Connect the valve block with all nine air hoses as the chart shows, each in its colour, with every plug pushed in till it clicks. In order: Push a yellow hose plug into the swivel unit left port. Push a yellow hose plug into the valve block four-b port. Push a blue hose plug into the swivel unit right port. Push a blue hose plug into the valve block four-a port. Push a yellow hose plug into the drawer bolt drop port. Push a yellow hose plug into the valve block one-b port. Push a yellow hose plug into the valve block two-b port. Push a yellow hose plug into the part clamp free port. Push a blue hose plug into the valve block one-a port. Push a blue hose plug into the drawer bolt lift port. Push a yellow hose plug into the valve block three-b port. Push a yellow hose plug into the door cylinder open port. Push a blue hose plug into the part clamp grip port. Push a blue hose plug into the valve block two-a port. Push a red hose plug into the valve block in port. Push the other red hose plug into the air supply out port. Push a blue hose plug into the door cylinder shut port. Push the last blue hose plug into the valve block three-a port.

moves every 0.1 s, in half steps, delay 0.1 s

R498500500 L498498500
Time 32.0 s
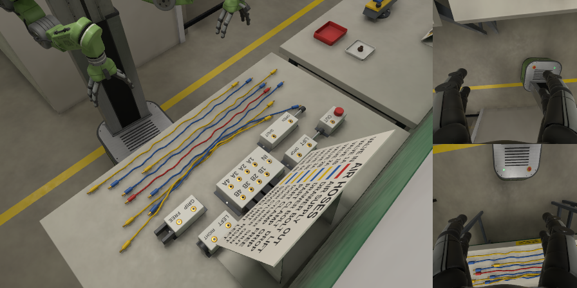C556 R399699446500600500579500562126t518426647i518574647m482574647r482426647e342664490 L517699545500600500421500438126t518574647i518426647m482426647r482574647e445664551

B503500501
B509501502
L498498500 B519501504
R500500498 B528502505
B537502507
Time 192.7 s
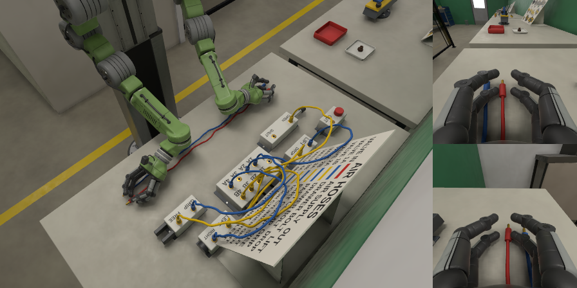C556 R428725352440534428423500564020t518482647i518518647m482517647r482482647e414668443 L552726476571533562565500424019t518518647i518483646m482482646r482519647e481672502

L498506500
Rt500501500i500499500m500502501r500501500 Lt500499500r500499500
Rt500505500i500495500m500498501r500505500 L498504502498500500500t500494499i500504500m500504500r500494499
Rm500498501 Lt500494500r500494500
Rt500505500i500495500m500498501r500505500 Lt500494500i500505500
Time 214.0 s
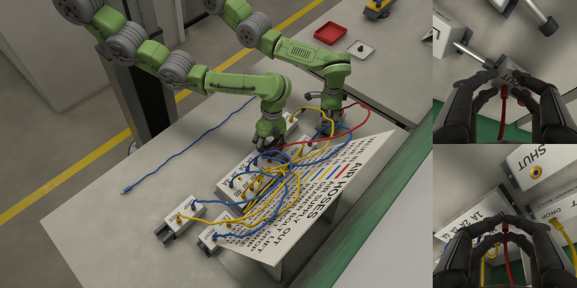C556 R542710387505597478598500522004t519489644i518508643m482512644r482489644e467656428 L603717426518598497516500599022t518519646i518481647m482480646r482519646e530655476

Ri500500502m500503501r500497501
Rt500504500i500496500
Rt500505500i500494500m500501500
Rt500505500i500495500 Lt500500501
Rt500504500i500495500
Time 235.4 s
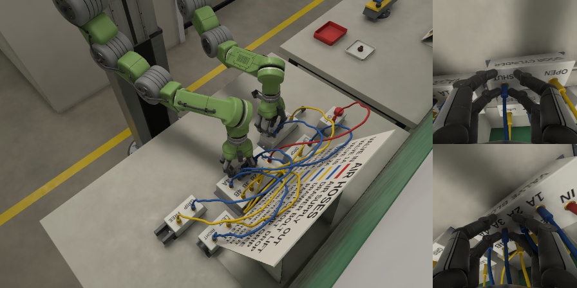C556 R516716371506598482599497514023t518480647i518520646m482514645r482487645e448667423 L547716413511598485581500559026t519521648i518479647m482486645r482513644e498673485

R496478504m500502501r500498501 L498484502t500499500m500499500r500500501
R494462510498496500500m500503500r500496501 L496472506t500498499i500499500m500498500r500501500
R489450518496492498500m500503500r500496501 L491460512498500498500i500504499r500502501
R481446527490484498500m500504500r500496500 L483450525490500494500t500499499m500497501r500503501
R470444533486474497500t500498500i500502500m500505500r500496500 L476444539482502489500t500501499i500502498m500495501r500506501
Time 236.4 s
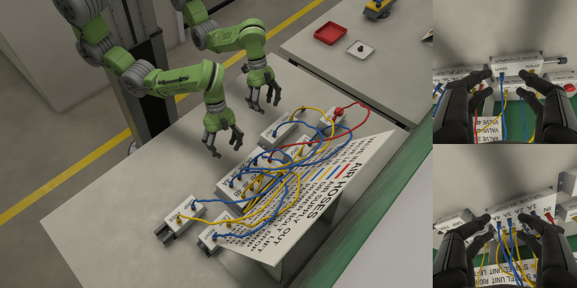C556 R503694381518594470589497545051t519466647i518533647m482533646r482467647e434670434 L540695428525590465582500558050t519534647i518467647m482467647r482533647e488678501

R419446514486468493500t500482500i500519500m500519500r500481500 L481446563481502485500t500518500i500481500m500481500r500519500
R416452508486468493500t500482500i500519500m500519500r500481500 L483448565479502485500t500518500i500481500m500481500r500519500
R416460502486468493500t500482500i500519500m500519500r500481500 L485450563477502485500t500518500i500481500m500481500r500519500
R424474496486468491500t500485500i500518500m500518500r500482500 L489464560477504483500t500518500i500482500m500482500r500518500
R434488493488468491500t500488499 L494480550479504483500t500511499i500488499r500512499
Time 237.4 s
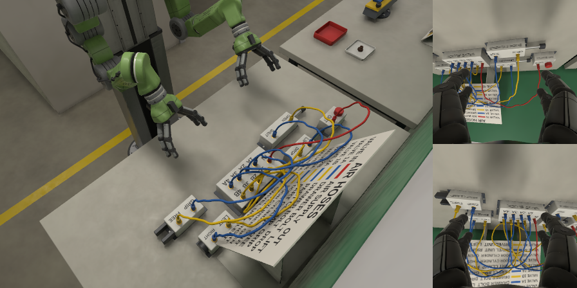C556 R474684382547582468557499582126t518429647i518571647m482571647r482429647e406678449 L536682449541566437584500555125t519571647i518430647m482430647r482570646e464685530

R500506502500498500500 L500506502
R498502500 L500502502
R498500500
Le504514496
hold
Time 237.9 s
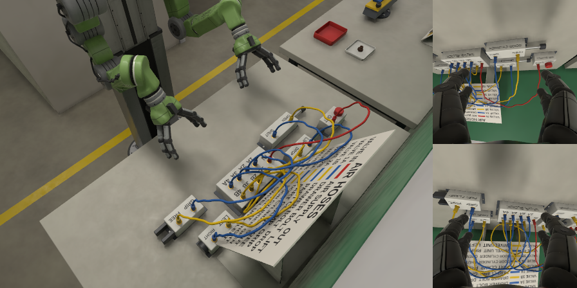C556 R474685382548582468556499583126t519429647i518571647m482571647r482429647e405679450 L536683449542565436584500555125t519571647i518429647m482430647r482571647e462686531

hold
hold
hold
hold
hold
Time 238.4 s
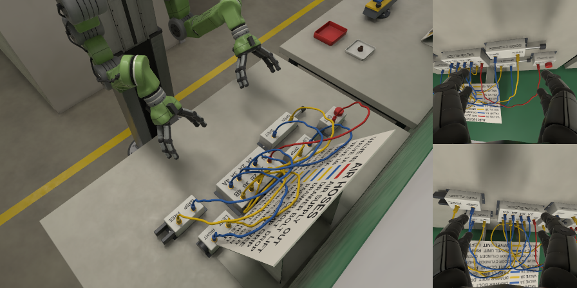C556 R474685382548582468556499583126t519429647i518571647m482571647r482429647e405679450 L536683449542565436584500555125t519571647i518429647m482430647r482571647e462687531

hold
hold
hold
hold
hold
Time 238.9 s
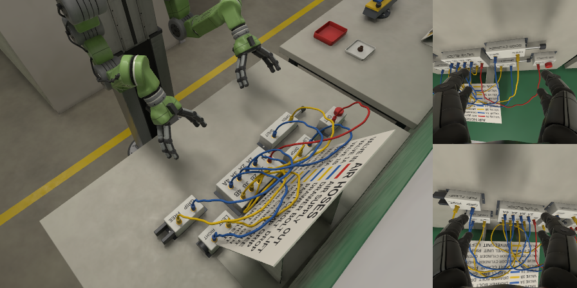C556 R474685382548582468556499583126t519429647i518571647m482571647r482429647e405679450 L536683449542565436584500555125t519571647i518429647m482430647r482571647e462687531

done
